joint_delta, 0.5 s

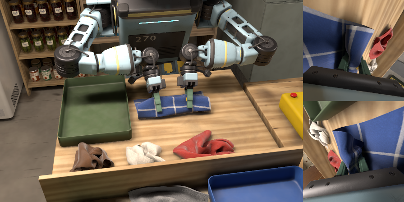R joints 112 27 -97 127 35 -89 11, 491 -52 30, 68 9 -73, -73 0 -68, 27. L joints 103 32 -88 129 33 -91 2, 489 70 32, 66 -11 -74, 75 0 67, 27. Torso joints 367. Base. Camera 1441 -201 832, -78 10 -62, 14 99 -1

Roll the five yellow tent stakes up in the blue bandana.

R477464398519230426572496 L476503395536213471555496 T501 B500500500
